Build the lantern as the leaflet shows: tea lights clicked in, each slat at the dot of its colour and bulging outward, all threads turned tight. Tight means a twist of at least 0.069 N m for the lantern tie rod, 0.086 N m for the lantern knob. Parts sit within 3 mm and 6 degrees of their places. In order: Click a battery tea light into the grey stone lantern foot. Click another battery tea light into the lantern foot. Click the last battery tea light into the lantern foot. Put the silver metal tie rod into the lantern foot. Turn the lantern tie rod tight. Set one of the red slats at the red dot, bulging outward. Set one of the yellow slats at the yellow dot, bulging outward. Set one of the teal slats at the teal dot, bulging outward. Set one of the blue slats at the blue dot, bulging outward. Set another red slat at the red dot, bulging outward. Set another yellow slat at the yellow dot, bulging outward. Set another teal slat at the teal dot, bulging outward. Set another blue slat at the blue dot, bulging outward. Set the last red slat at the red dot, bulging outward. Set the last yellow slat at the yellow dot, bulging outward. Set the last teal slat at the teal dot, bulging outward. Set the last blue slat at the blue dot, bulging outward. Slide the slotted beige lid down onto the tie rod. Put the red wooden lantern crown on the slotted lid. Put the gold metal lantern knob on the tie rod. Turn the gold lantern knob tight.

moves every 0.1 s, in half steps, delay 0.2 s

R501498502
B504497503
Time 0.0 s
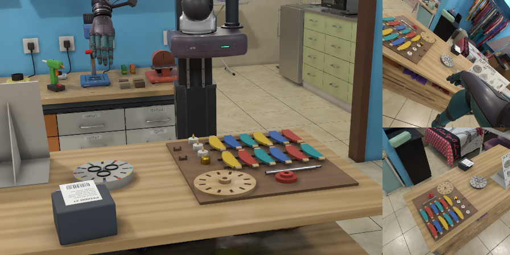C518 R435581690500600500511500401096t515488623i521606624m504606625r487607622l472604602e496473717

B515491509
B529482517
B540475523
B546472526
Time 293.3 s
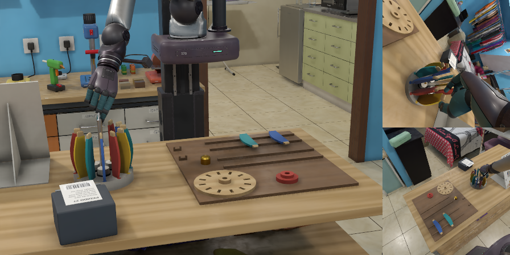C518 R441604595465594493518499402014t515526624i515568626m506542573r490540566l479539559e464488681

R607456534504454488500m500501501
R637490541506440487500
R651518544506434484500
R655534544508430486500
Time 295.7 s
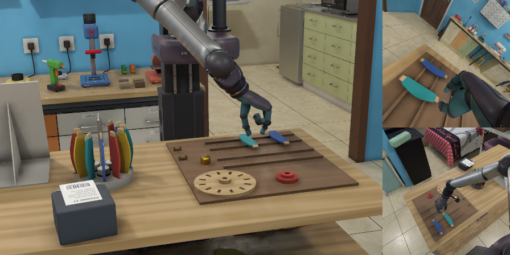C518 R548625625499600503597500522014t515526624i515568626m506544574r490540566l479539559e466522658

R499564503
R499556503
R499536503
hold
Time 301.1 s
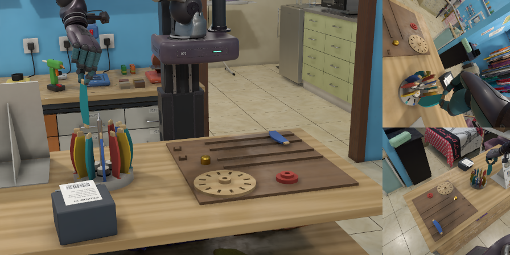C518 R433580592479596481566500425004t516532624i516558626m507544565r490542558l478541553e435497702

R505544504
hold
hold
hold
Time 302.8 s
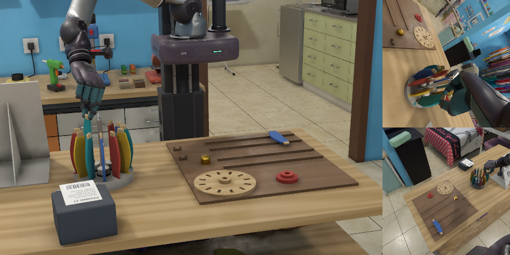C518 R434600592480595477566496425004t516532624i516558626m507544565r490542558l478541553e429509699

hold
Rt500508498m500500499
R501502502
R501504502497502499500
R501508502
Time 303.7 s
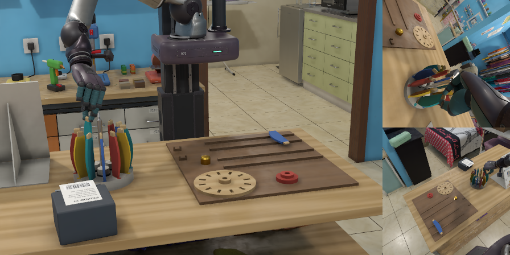C518 R434602592480595476566495425005t515532624i516558626m507544564r490542558l478541553e428510700

R501514502
R501512502
R501510502
R502506503
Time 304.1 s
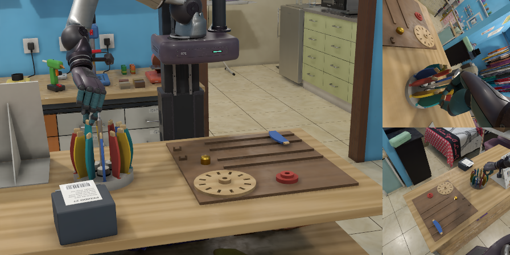C518 R434604592480595476566495425005t515532624i516558626m507544564r490542558l478541553e428511699

hold
R502498503
hold
hold
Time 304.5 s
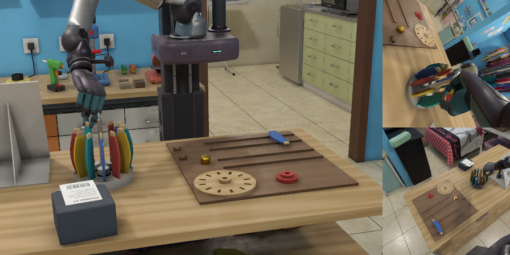C518 R434605592480595476566495425004t515532624i516558626m507544564r490542558l478541553e427512699

hold
hold
hold
Rt501506499i501495499
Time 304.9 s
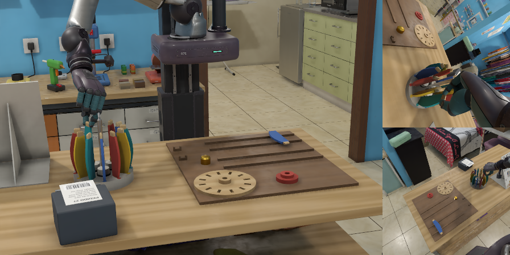C518 R434605592480595476566495425004t515532624i516558626m507544564r490542558l478541553e427512699

Rt500502500i500499500
Rt500499500i500501500
Rt500496500i499503500
Rt500494499i499506499m500500501
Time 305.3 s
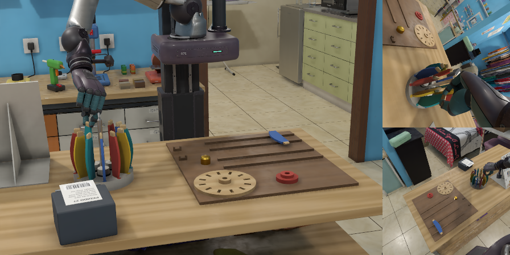C518 R434605592480595476566495425005t514531625i516559626m507544564r490542558l478541553e427512699

Rt500492500i499509499m500500502r500500503l500500502
Rt501497500i500506499m500497504r500500504l501498505
Rt501500500i500503500m500499506r500498506
Rl500500503
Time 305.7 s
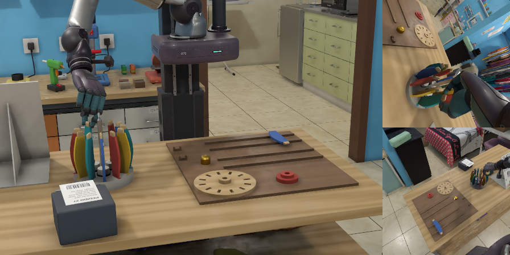C518 R434605592480595476566495425016t514524624i515566625m507544566r490542559l478541554e427512699

R502496503m499501504r500498503l500500502
Rt500501500m499501503r500500502
R502494503m500500502r500500502
R502484503m500501502l500499501
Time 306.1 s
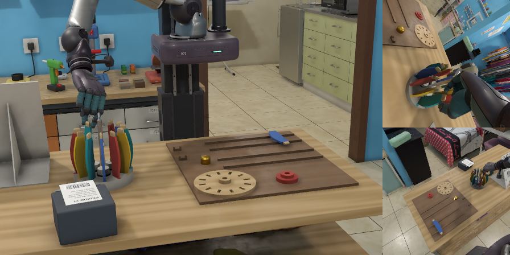C518 R434605592480595476566495425015t515526624i515568625m507543571r490540564l478540558e427512699

R505456504500498500500
R519430507502496499500
R561424518503486498500
R605442531507476496500
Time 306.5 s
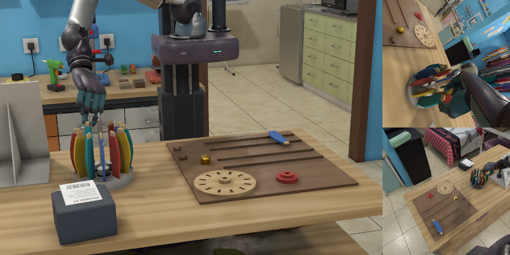C518 R435602592481595476566495425015t515526624i515568626m506544574r490540566l478539559e428509700

R641476539508468495500
R657506543510464494500
R663526544510464494500
R665534545510462494500
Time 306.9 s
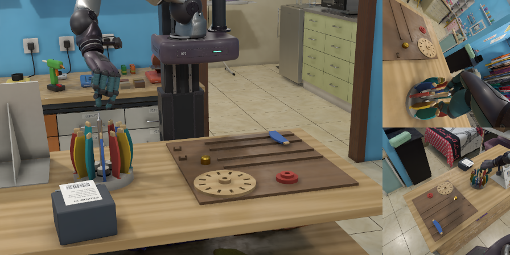C518 R447594596484596477573495432015t515526624i515568625m506544574r490540566l478539560e431503702

R665536545511462495500
R665536547513462494500
R666536546513462494500
R665536547511462495500
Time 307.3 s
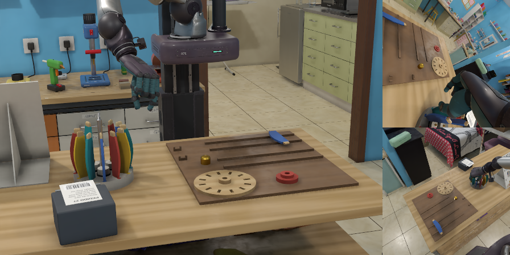C518 R476599604492598481587497450015t515526624i515568625m506544574r490540566l478539560e435502695

R665536545512462497500
R664536546512462497500
R665538545512464497500
R665538545511464498500
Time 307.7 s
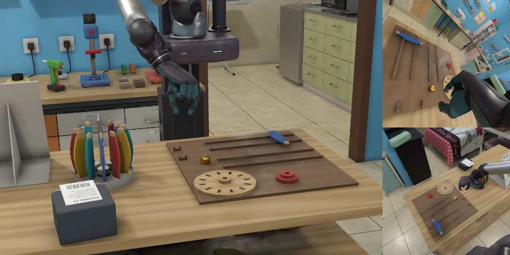C518 R503605611498599486595498469015t515526624i515568625m506544574r490540566l478539560e442504684

R665538545512462500500
R665536545512462500500
R665536545513462501500
R665536545513462501500
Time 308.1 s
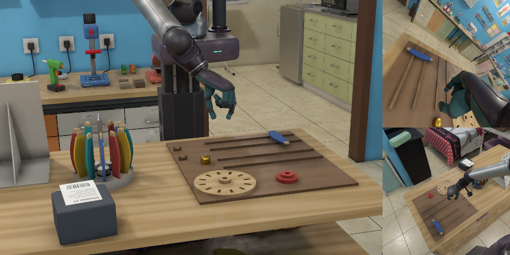C518 R529612618501600493599499489015t515526624i515568625m506544574r490540566l478539560e454508671

R665538545511462502500
R660540543510464501500
R636546539508470502500
R604548529506478501500
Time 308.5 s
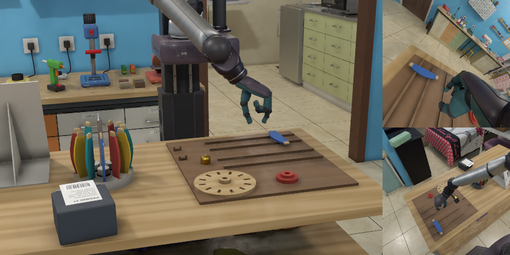C518 R555618625500600500599500510015t515526624i515568625m506544574r490540566l478539560e473515659

R562536520
hold
R508506505
hold
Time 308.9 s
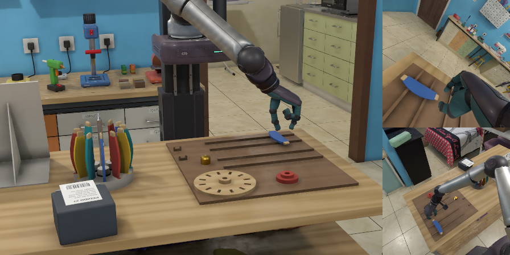C518 R572625630499600504598500522015t515526624i515568625m506544574r490540566l478539560e484521654

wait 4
R497498502
R496498500
hold
hold
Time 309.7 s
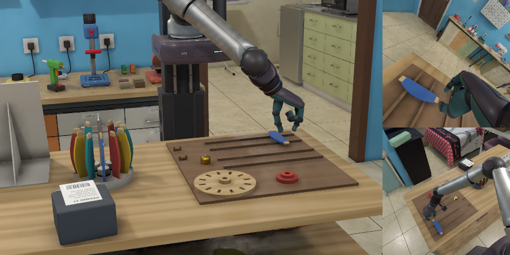C518 R572625631499600504598500522015t515526624i515568625m506544574r490540566l478539560e484521654

hold
R499504503
R499526503
R499550503500498500500
R498560501
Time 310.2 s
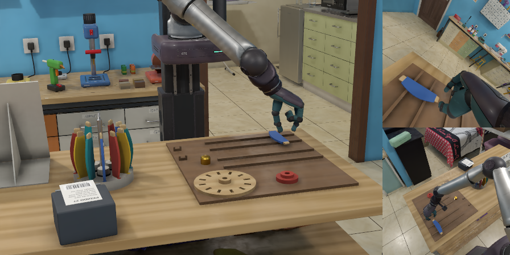C518 R572625630499600503598500522015t515526624i515568625m506544574r490540566l478539560e484522654

R499556503
R498536501500500500500
hold
hold
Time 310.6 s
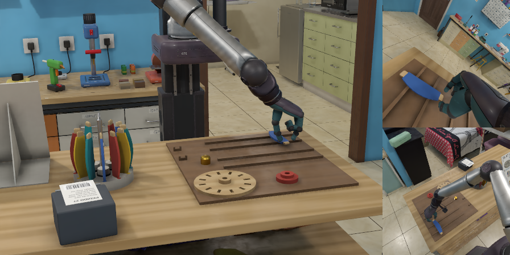C518 R572634630499600504597500523015t515526624i515568625m506544574r490540566l478539560e485529651

hold
hold
Rt500504500i500495500
hold
Rt500504500i500494500
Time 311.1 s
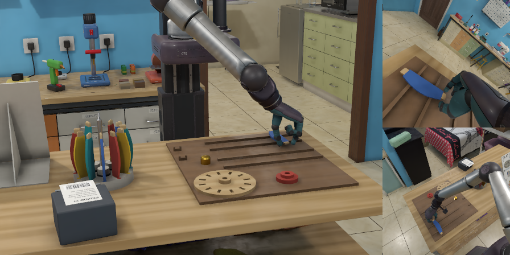C518 R572636630499600504597500523014t515526624i515568626m506544574r490540566l478539560e485530651

Rt500504500i501494500
Ri501494500
Rt500504500i501494500
Rt500502500i500497499
